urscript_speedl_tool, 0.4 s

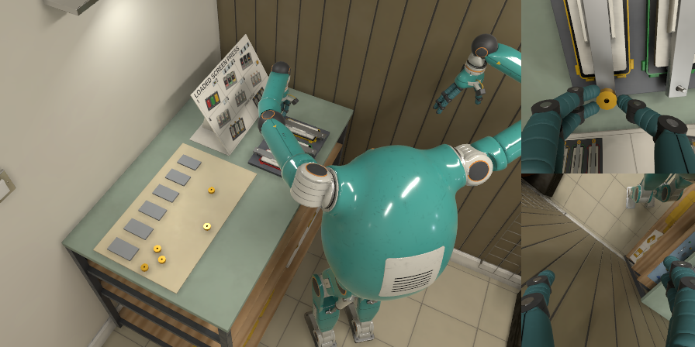R 666 1109 1167, 0 100 0, -97 0 -23, 126, tips 0 -75 146, 12 74 147, -12 74 147. L 81 1399 1402, 0 100 0, -60 0 -80, 20, tips 0 19 145, 12 -18 147, -12 -18 147. Base. Camera 2262, 0 79 62, 100 0 0

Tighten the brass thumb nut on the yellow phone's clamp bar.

speedl(in_tool([0.000, 0.000, 0.000, 0.00, 0.00, 0.00]), a=5) # right
rq_move(0) # right
set_thumb([0.000, 0.000, 0.000]) # right
set_index([0.000, 0.000, 0.000]) # right
set_middle([0.000, 0.000, 0.000]) # right
speedl(in_tool([-0.004, -0.002, 0.001, 0.00, 0.01, 1.96]), a=5) # left
rq_move(250) # left
set_thumb([0.000, -0.022, -0.007]) # left
set_index([0.000, 0.018, -0.006]) # left
set_middle([0.000, 0.018, -0.007]) # left
set_base([0.000, 0.000, 0.000])
